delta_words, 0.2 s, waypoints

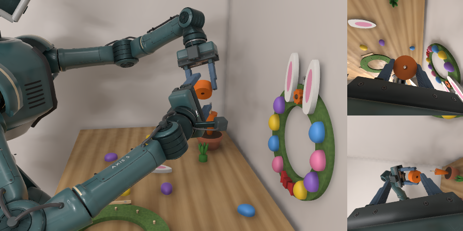R 68 221 791, 36 -22 91, 34 94 9, 78. L 83 240 909, 15 87 -47, 91 -31 -29, 55. Base. Camera 1317, 0 33 94, 100 0 0

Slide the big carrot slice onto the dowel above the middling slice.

R left 4 down 2 near 9 L right 3 down 16 away 37 tipaway 15 cw 2 tipright 2 close 4 B500500500
